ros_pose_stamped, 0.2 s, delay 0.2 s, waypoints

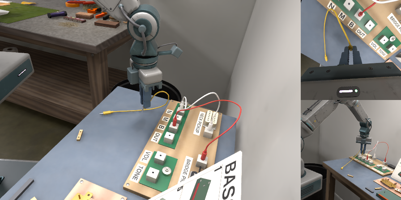R 657 -82 125, 6 2 -100, 43 -90 1, 10. Camera 661 -571 474, 2 82 -57, 100 3 7
pose: {position: {x: 0.6567, y: -0.0820, z: 0.1249}, orientation: {x: -0.975, y: -0.220, z: -0.032, w: 0.002}}
gripper: {position: 0.0095}

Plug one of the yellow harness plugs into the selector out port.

pose: {position: {x: 0.7175, y: -0.1101, z: 0.1149}, orientation: {x: -0.957, y: 0.025, z: -0.289, w: -0.010}}
gripper: {position: 0.0000}
